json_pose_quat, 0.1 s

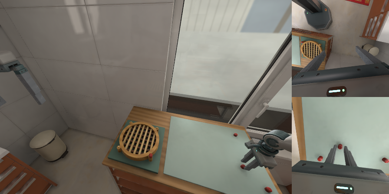R 372 -613 45, 0 0 -100, 94 -33 0, 31. L 474 424 500, 0 0 -100, 0 100 0, 128. Base. Camera 141 -7 739, 81 -6 -59, -7 -100 0
{"right": {"position": [0.372, -0.613, 0.045], "rotation": [0.002, 0.816, 0.578, -0.002], "gripper": 0.031}, "left": {"position": [0.474, 0.424, 0.500], "rotation": [0.001, 0.000, -1.000, -0.001], "gripper": 0.128}, "base": [0.000, 0.000, 0.000]}

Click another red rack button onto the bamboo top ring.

{"right": {"position": [0.371, -0.612, 0.029], "rotation": [0.003, 0.817, 0.576, 0.000]}}
